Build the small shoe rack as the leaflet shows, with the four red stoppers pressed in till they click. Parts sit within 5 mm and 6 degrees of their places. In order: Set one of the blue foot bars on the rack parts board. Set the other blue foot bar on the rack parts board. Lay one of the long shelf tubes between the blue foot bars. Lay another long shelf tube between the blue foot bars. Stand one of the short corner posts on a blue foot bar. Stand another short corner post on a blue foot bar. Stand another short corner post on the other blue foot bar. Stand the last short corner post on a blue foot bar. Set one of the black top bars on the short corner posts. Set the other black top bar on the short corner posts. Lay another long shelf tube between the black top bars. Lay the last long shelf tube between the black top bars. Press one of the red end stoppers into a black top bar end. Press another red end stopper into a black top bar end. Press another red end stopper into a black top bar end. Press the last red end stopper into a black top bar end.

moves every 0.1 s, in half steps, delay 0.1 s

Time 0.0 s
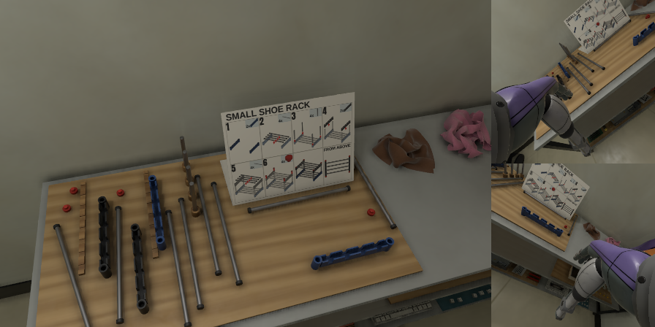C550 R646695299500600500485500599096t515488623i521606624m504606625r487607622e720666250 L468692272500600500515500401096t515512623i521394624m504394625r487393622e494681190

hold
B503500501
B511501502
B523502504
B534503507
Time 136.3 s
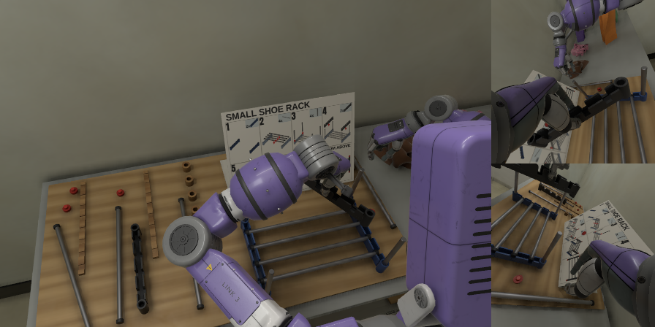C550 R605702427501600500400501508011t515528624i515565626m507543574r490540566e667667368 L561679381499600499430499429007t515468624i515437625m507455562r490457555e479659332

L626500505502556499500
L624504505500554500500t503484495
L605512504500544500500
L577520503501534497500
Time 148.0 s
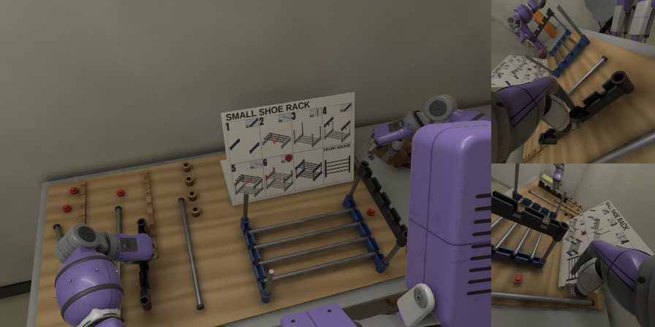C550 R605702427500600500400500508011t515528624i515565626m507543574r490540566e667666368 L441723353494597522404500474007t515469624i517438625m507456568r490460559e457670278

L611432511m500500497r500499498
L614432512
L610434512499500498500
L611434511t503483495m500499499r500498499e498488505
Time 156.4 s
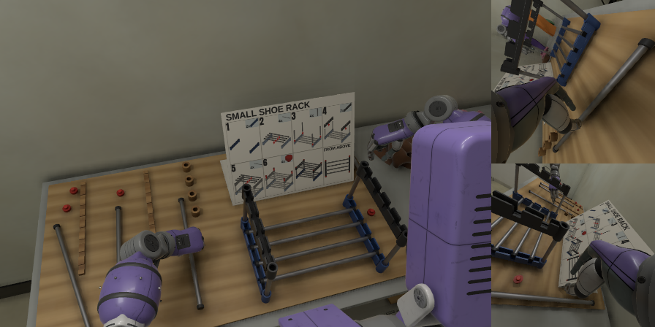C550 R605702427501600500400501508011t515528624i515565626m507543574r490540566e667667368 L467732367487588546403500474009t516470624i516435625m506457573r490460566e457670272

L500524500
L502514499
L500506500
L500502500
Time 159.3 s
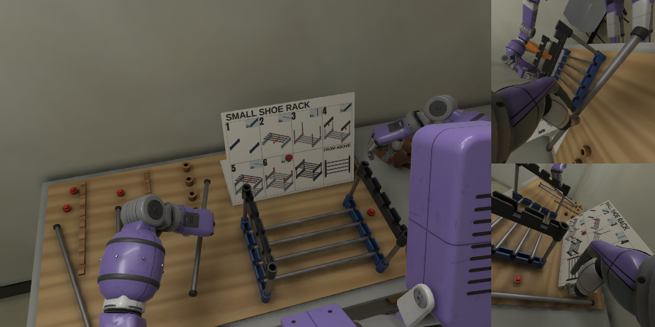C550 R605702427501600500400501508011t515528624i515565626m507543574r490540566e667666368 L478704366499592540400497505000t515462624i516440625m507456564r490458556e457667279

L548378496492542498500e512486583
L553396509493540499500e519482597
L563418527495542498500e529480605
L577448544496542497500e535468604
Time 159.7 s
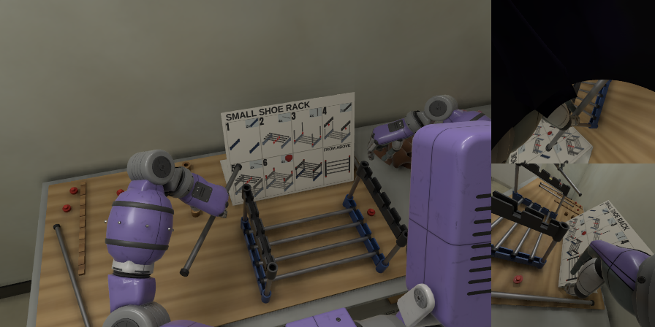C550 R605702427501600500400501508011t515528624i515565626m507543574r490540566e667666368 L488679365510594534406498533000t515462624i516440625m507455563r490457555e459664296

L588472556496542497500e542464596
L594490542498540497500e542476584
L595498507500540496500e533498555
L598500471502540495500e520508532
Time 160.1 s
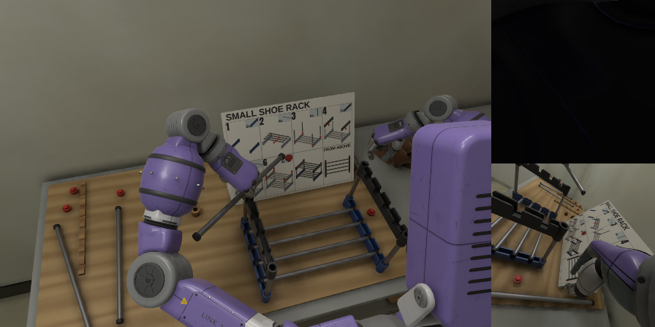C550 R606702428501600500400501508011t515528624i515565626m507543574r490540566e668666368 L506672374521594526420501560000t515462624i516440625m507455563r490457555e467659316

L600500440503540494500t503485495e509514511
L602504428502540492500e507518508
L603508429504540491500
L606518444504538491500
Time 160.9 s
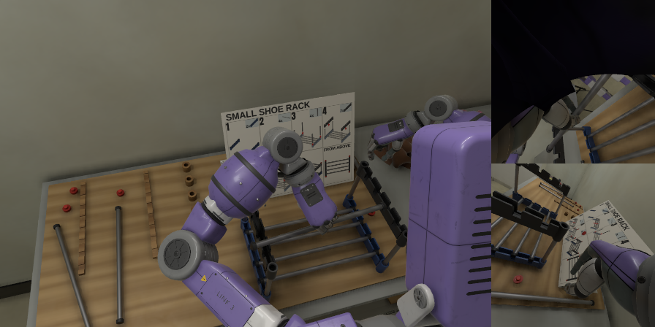C550 R605702427500600500400500508011t515528624i515565626m507543574r490540566e668666368 L550678355541590514466501594000t515462624i516440625m507455563r490457555e478666330

L529530495503510496500
L511518499
hold
hold
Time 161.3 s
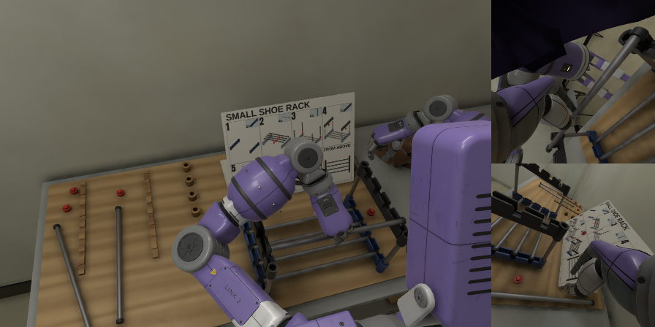C550 R605702427500600500400500508011t515528624i515565626m507543574r490540566e667666368 L559684353545589512474500597000t515462624i516440625m507455563r490457555e482670333

hold
Lr500502501
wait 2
Lr500502501
hold
Lr500502501
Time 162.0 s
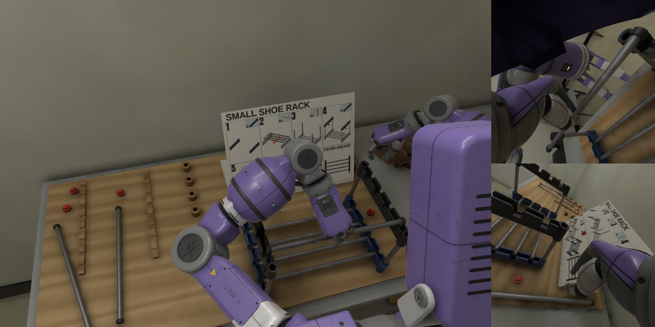C550 R605702427500600500400500508011t515528624i515565626m507543574r490540566e668666368 L559684353545588512474500597000t515462624i516440625m507455563r490459556e482670333

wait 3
L498502501501500497500
L497506504
L497514504501500497500
L497520502501500497500
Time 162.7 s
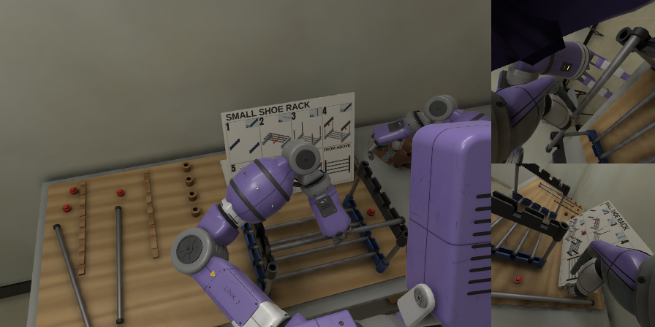C550 R605702427500600500400500508011t515528624i515565626m507543574r490540566e668666368 L558685354546588512474500597000t515462624i516440625m507455563r490461557e482671332

L497524499
L500524500
L500520500
L500514500
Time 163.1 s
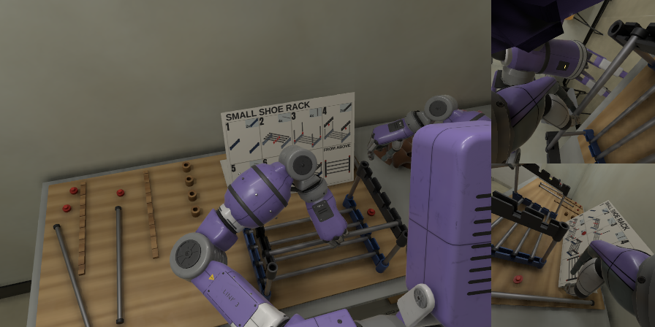C550 R605702427500600500400500508011t515528624i515565626m507543574r490540566e668666368 L558690354547587513474500597000t515462624i516440625m507455563r490461557e481674331

hold
hold
Rt500499500i500501500 Lt502488496i502512496r500501501
Lt501496499i501504499
Lt500501500i500499500r500499500
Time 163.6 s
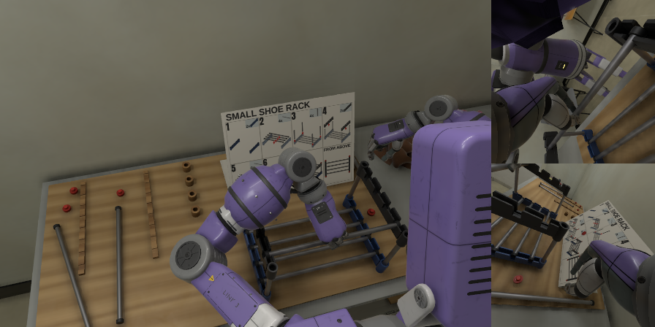C550 R605702427500600500400500508011t515528624i515565626m507543574r490540566e668666368 L558691354547587513474500597000t515462624i516440625m507455563r490461558e481675330

Lt500501500r500499499
Lt500502500i499499500
Lt500502500i499498500
Lt500506500i499495500m500500502r500500501
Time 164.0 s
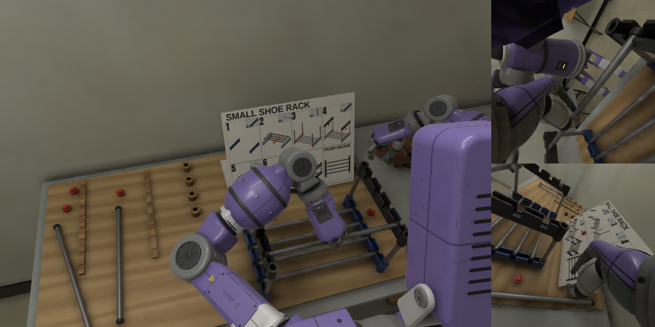C550 R605702427500600500400500508012t515528624i515566626m507543574r490540566e668666368 L558691354547587513474500597003t515465624i516438625m507455563r490461557e481675330

Lt500506500r500500505
Li500499500m500501507r500499506
Lm500501504r500500505
R500502500 Lt500501500i500501500m500501507r500499504
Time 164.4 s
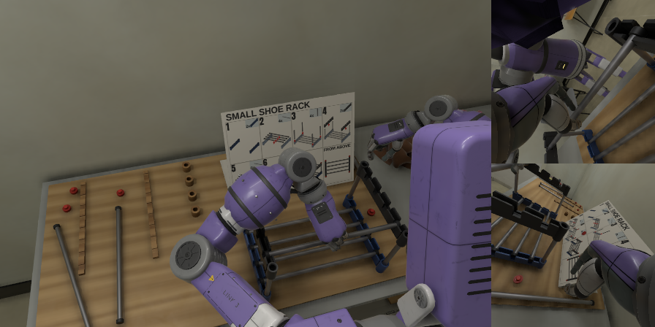C550 R605702427500600500400500508012t515528624i515566626m507543574r490540566e668666368 L558691354547587513474500597011t515471624i515434626m507456566r490461562e481675330

R504514503500494500500 L500494500m500500505
R506530503500486500500 L499486498500498500500m500500505
R510556506500474500500 L497474486496492500500
R512578509500462500500 L491468471489484501500e477480483
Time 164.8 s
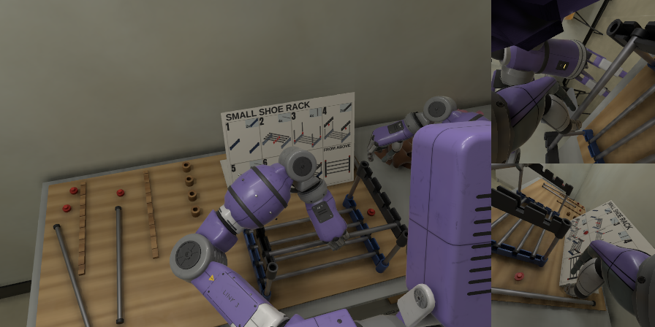C550 R606705428500600500400500503012t515528624i515566626m507543574r490540566e667668368 L558690354547587513473500596011t515471624i516435626m507457573r490460565e481675330

R515586510500460500500 L483470448484472504500
R511580508500468500500 L475474427479462507500
R507556505500480500500 L469478412476456506500
R504532503502490499500 L469482407473452506500
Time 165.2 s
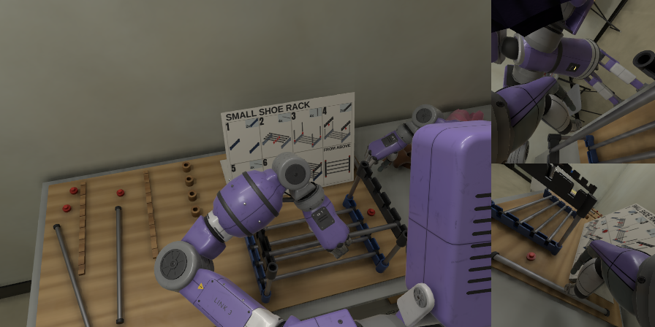C550 R609722430500600500403500478012t515528624i515566626m507543574r490540566e658674371 L554684343542590512455509589011t515471624i515435626m507457574r490460566e473671323

R503514501 L466484407473448508500e433472384
L465484416475448509500e443464376
R500500500 L461484446477448508500e458464384
L456486483477446508500e473472401
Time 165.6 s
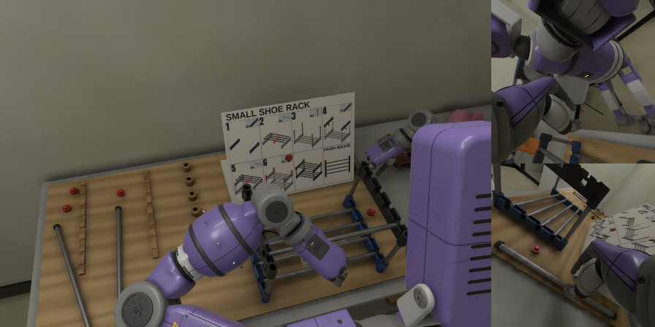C550 R610726430500600500404500473012t515528624i515566626m507543574r490540566e656675372 L547680325532594510426518564011t515471624i515435626m507457574r490460566e460665300

L449488528478446510500e486480437
L443490562481446511500e495482466
L442490578483446511500
L439490584486444512500
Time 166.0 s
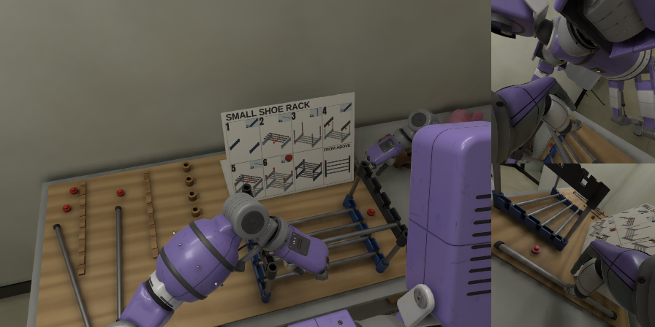C550 R609726430500600500404500473012t515528624i515566626m507543574r490540566e656675372 L536678328523597506406520528011t515471624i515435626m507457574r490460566e456660285

L441490583488446511500
L441490583489446513500
L440490586490444515500
L442490585492444514500
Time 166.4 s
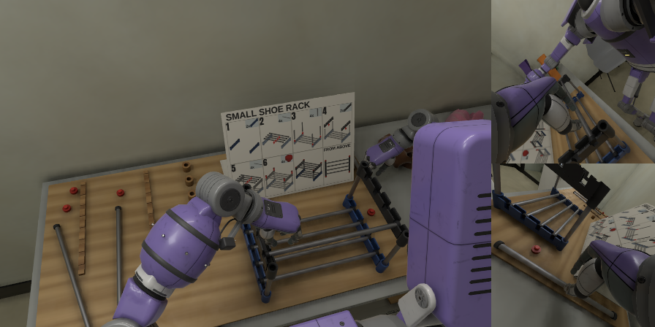C550 R609726430500600500404500473012t515528624i515566626m507543574r490540566e656675372 L523675345513599503402513486011t515471624i515435626m507457574r490460566e457659287

L447490577494448515500
L451490568496454514500e503484521
L464492550499466510500
L478496530501480506500
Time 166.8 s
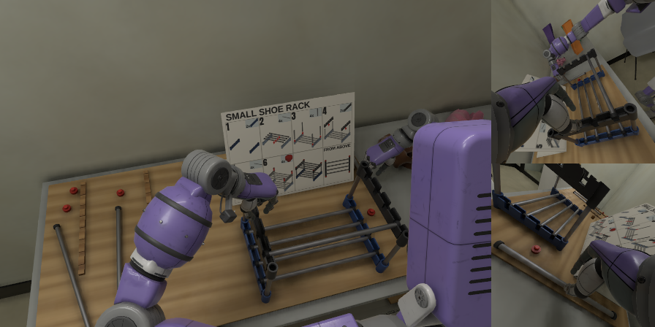C550 R609726430500600500404500473012t515528624i515566626m507543574r490540566e656675372 L511674361503600499413502450011t515471624i515435626m507457574r490460566e458657293

L493498516502490503500
L498500505
L500500500501500502500
hold
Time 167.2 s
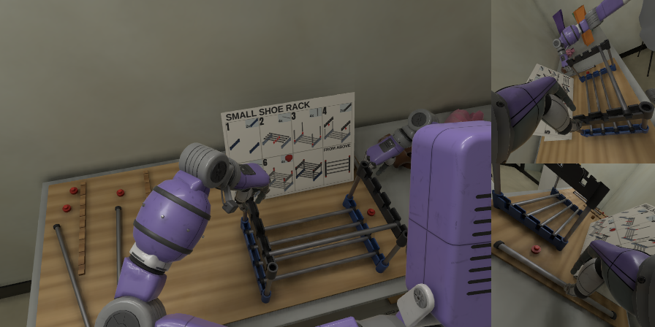C550 R609726430500600500404500473012t515528624i515566626m507543574r490540566e656675372 L508673365500600500419500442011t515471624i515435626m507457574r490460566e458656294

R500502500
R500508500
R499518498
R497530499
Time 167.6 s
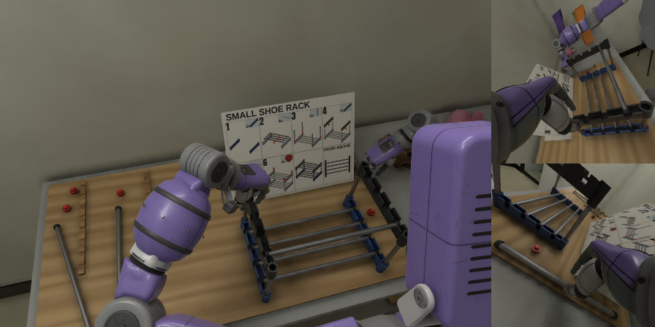C550 R609727430500600500404500473012t515528624i515566626m507543574r490540566e656675372 L508673365500600500418500442011t515471624i515435626m507457574r490460566e458656294

R497538499498500501500
R498538501
R500532500e493506499
R500522500
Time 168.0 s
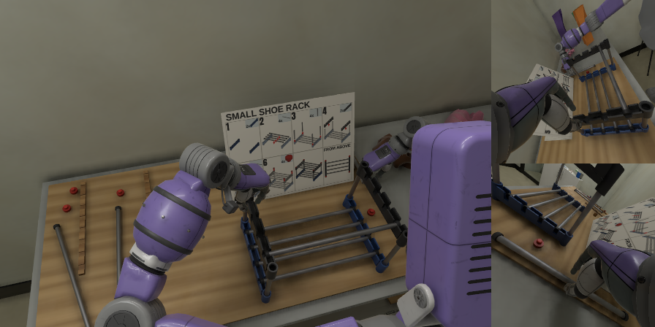C550 R609735430500600499404500473012t515528624i515566626m507543574r490540566e654679372 L508673365500600500418500442011t515471624i515435626m507457574r490460566e458656294

R503514501
hold
R500502500
hold
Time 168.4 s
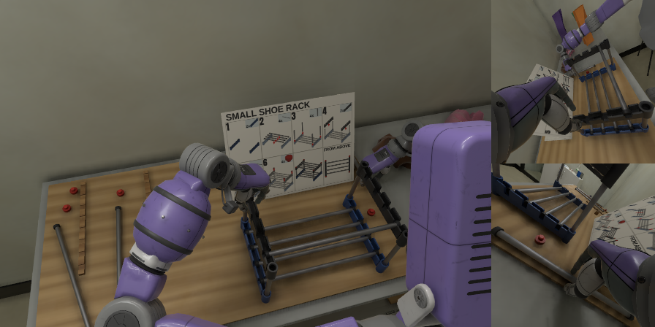C550 R609737430500600500404500473012t515528624i515566626m507543574r490540566e653679372 L508673365500600500418500442011t515471624i515435626m507457574r490460566e458656294

hold
Rt500505500i500495500
hold
Ri501494500
Rt500504500i501494500
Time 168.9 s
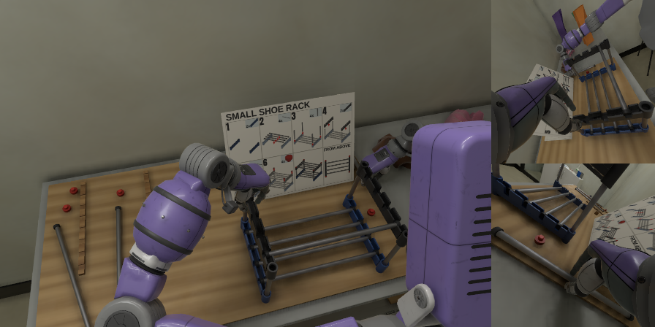C550 R609737430500600500404500473006t515532624i515562626m507543574r490540566e653679372 L508673365500600500418500442011t515471624i515435626m507457574r490460566e458656294

Ri501494500
Rt500504500i501493499
Rt500501500i500496499
Rt500507498i501491497m500500499r500500499
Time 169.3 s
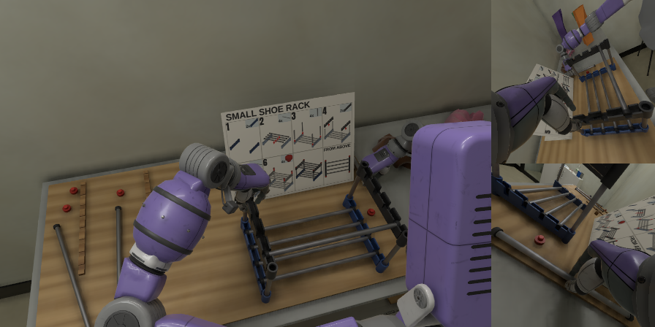C550 R609737430500600500404500473002t515534625i516558626m507543574r490540566e653679372 L508673365500600500418500442011t515471624i515435626m507457574r490460566e458656294

Rt501514495i502485494m500500497r500500497
Rt502518494i503482493
R500498500t502517494m500500497r500500497
R500492500t502517494i503482493m500500497r500500497
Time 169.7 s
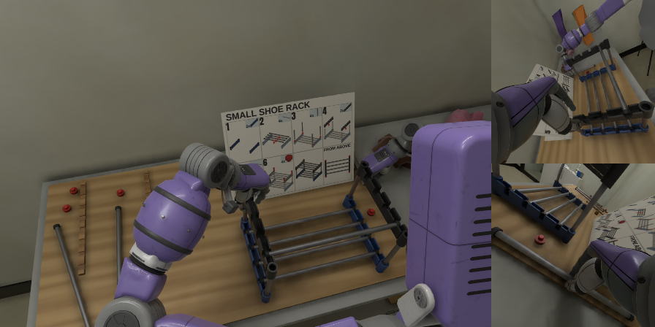C550 R609737430500600500404500473001t515535624i516557626m507544571r490540563e653679372 L508673365500600500418500442011t515471624i515435626m507457574r490460566e458656294

R500476500m500500497
R500456500m500500497r500501497
R498432501
R498408501m500500497r500501497
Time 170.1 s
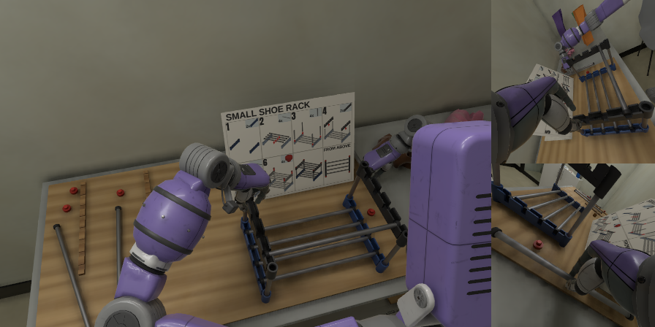C550 R609731430500600500404500473001t515535624i516557626m507544568r490541559e654677372 L508673365500600500418500442011t515471624i515435626m507457574r490460566e458656294

R500388500
R499382498m500500497r500501498e510446506
R500372500e504438507
R500372500
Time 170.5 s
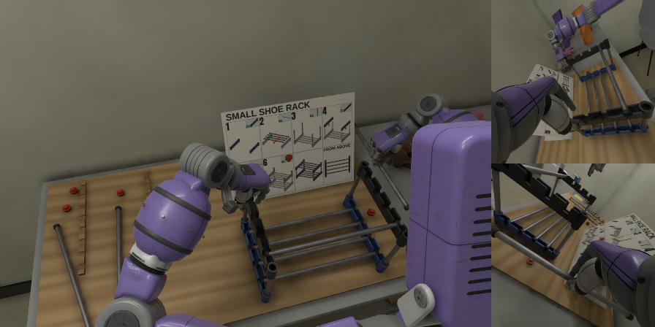C550 R609707430500600500404500473001t515535624i516557626m507544564r490542557e657668373 L508673365500600500418500442011t515471624i515435626m507457574r490460566e458656294

R491384505500504500500m500501499r500501499
R476396515500512500500
R460422522500524500500
R445456524499536498500
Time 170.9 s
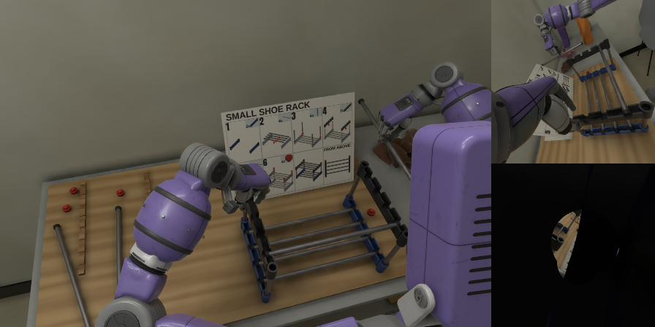C550 R606683432500600500402500479001t515535624i516557626m507545563r490543556e654657375 L508673365500600500418500442011t515471624i515435626m507457574r490460566e458656294

R445480503499544498500
R457492469502548499500e559508479
R470498434503550501500
R478500407501550502500 L502498499
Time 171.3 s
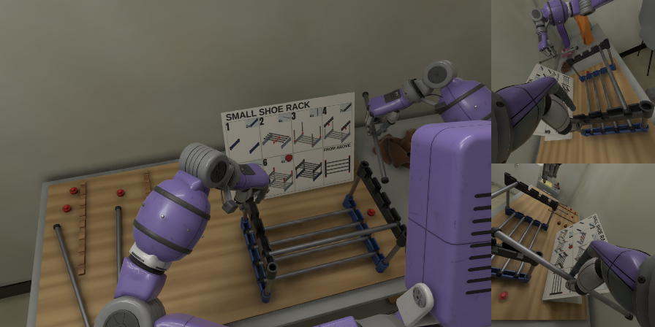C550 R596679430501600500401501512001t515535624i516557626m507545563r490543556e656655374 L508673365500600500418500442011t515471624i515435626m507457574r490460566e458656294

R475502393499550503500
R464502390499552503500
R449502391500554500500
R433500395498554501500
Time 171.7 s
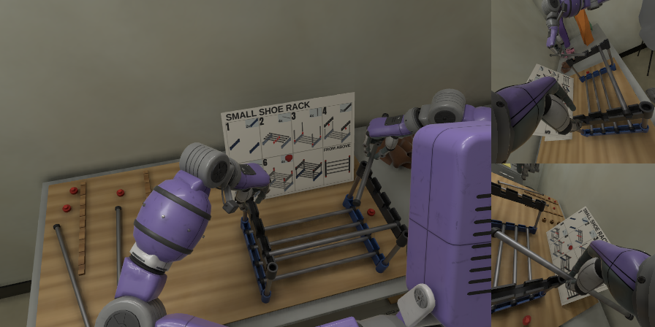C550 R589679408501600501412500547001t515535624i516557626m507545563r490543556e672656366 L508673365500600500418500442011t515471624i515435626m507457574r490460566e458656294

R420500398498556501500e460474527
R418500401498556501500e429466541
R419500403498556501500
R418502401498556501500
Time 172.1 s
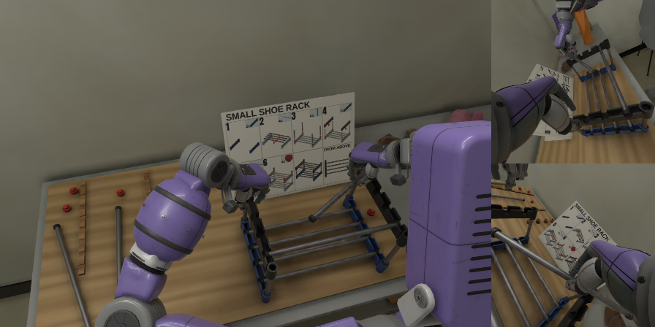C550 R573679386501600500438500578001t515535624i516557626m507545563r490543556e664651370 L508673365500600500418500442011t515471624i515435626m507457574r490460566e458656294

R422502408501552502500e359446535 Le501500502
R437510423500542500500e375434514
R455516443500532500500e405434498
R474518469498520501500e444460494
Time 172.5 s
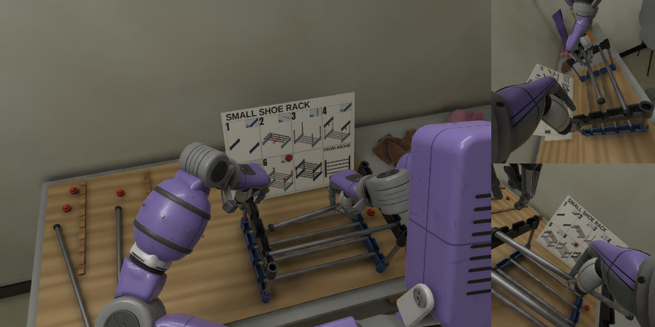C550 R558681368501600501468500595001t515535624i516557626m507545563r490543556e637640377 L508673365500600500418500442011t515471624i515435626m507457574r490460566e458656294

R488516486498510501500e475478496
R496510497e495492498
R500504500
hold
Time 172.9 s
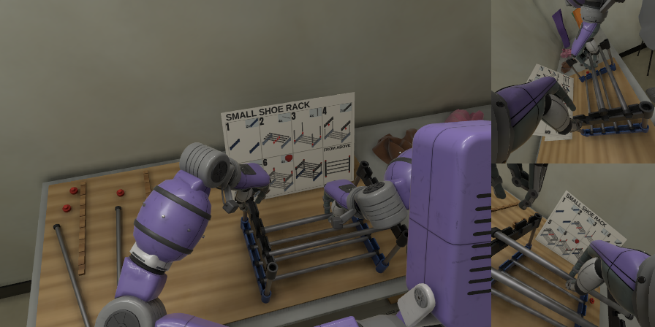C550 R556684366500600500474500597001t515535624i516557626m507545563r490543556e629634377 L508673365500600500418500442011t515471624i515435626m507457574r490460566e458656294

hold
Rt502518494i503483494r500498501
hold
Ri503483493
Rt502517494i503482493r500498501
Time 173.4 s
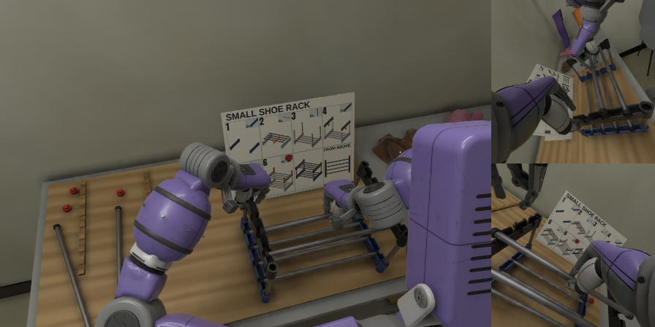C550 R556684366500600500474500597001t515535624i516557626m507545563r490541556e629634377 L508673365500600500418500442011t515471624i515435626m507457574r490460566e458656294

hold
Rr500498501
hold
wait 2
R500504500
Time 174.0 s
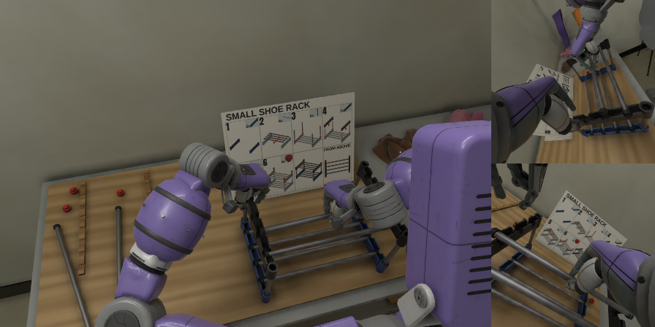C550 R556684366500600500474500597001t515535624i516557626m507545563r490539558e629634377 L508673365500600500418500442011t515471624i515435626m507457574r490460566e458656294

R500508500501502502500
R498516501
R498522501
R500526500498500501500
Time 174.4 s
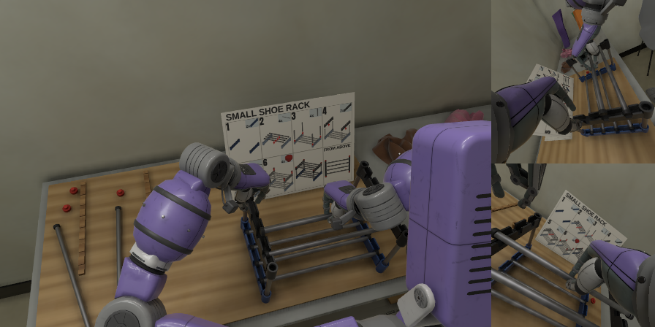C550 R556686366499600500475499597001t515535624i516557626m507545563r490538558e629635377 L508673365500600500418500442011t515471624i515435626m507457574r490460566e458656294

R500524500
R502518499
R500514500
hold
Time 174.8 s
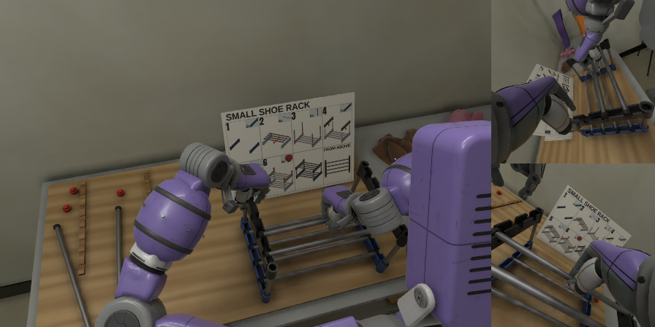C550 R556691366499600500475500597001t515535624i516557626m507545563r490538558e629638378 L508673365500600500418500442011t515471624i515435626m507457574r490460566e458656294

R500502500
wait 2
Rt501513496i502486495r500499501 Lt500501500i499499500
Rt501504499i501495499r500500501
Rt500499500i500501500r500501500 Li500499500
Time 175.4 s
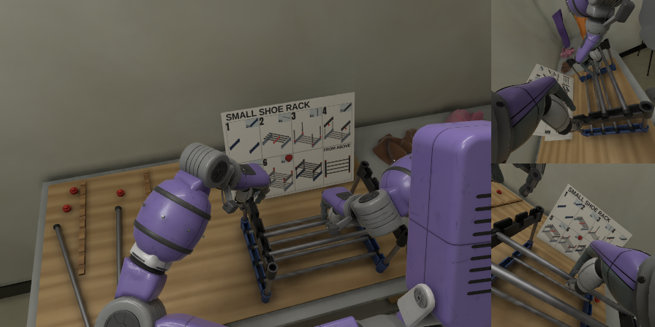C550 R556691366499600500475500597001t515535624i516557626m507545563r490538558e629639378 L508673365500600500418500442011t515472624i515434626m507457574r490460566e458656294

Rt500499500i500501500r500501499
Rt500498500i500501500
Rt500498500i500502500
Rt500495500i499507499m500500502r500500501
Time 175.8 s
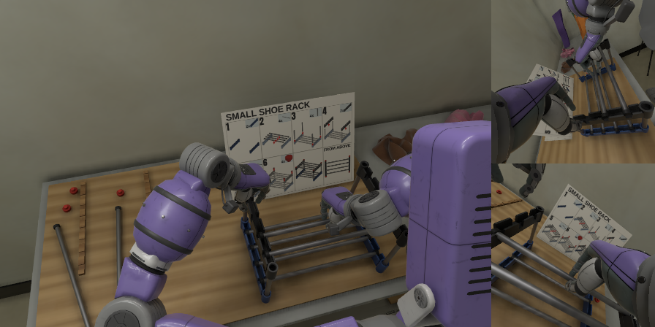C550 R556691366499600500475500597004t515533624i516559626m507545563r490539558e629639378 L508673365500600500418500442012t515472624i515434626m507457574r490460566e458656294

Rt500495500m500499505r500500505
Rt500497500m500499503
Ri500501500m499498505r500501505
Rm499498504r500501504
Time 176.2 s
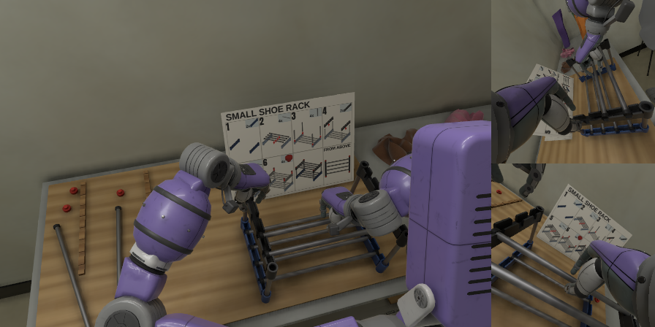C550 R556691366499600500475500597012t515528624i515566625m507544567r490539562e629639378 L508673365500600500418500442012t515472624i515434626m507457574r490460566e458656294

R500494500m500498504r500501503 L493504499500494500500
R501484502m500500502 L483510498502484499500
R511468508500498500500m500501502 L466520496503470501500
R525456516500494500500 L451526495504460503500
